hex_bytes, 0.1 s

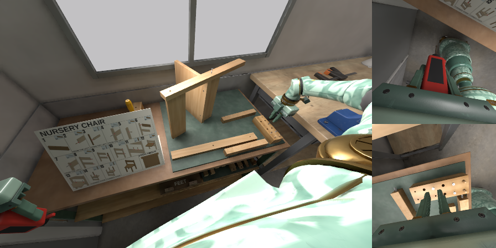R 497 522 472, -1 100 1, 25 1 -97, 18. L -406 394 12, 13 96 -26, 90 0 45, 42. Base. Head -27 50. Camera 630, 0 77 64, 100 0 0

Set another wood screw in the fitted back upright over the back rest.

8017FD80D800800800D53800800800800800800B5D800800800800800
